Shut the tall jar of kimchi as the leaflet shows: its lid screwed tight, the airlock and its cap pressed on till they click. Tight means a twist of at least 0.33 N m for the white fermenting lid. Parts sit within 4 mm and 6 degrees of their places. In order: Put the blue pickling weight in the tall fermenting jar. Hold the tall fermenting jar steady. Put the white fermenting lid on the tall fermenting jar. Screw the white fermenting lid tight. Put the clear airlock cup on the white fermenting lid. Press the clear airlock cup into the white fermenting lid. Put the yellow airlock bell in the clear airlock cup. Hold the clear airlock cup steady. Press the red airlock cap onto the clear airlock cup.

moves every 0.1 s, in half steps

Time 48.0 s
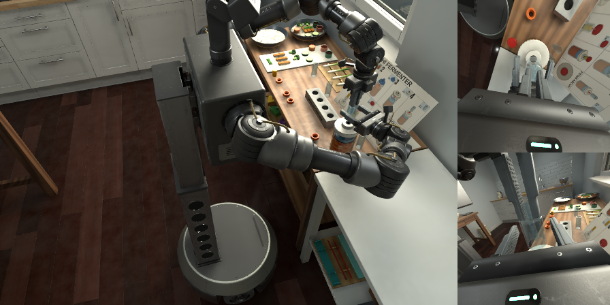C548 R603715493444500583583500556065e596685387 L606708489500600500588500548011e563622531

R500500500500500500460
R500500500500500500460
R500500500500500500472
hold
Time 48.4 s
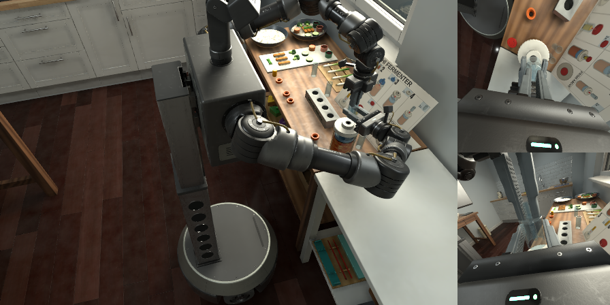C548 R603715493444500583583500556036e596685387 L606708489500600500588500548011e563622531

hold
hold
hold
L500500500500500500518
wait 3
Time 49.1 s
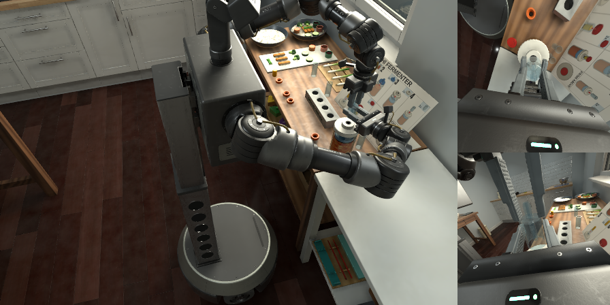C548 R603715493444500583583500556036e596685387 L606708489500600500588500548029e563622531

hold
hold
L499486502
L499462502
R498500499486500520500 L494438513500498500500
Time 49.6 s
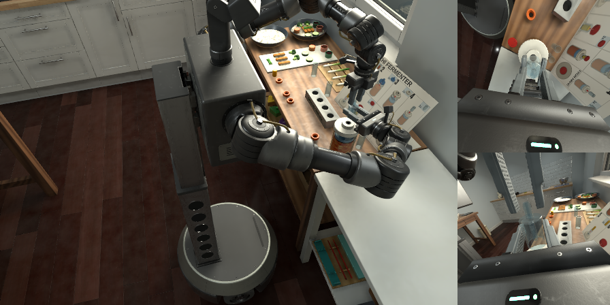C548 R603715493444500583583501556036e596685387 L606703490500600500588500548029e562620531

R498498499463500555500 L487422532e465434522
R497498500445500581500 L475436563500498500517e460436553
R499500502438500591500 L465470591500496500500e464460585
R500500503438500591500 L459506606
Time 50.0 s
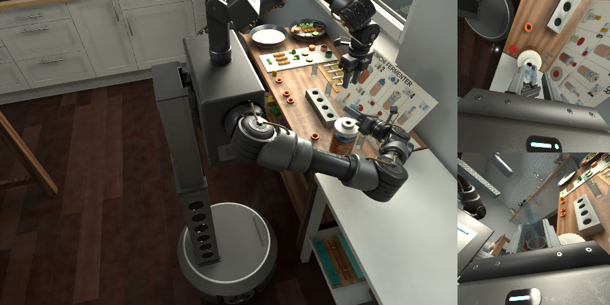C548 R603715493444500583565563543036e595687386 L600693503500600500587500550043e555609541

R502500504439500594500 L460528612499496502500
R502500501439500594500 L461538607
R498500499439500594500 L459542603500496500500
R498500499438500591500 L458540600
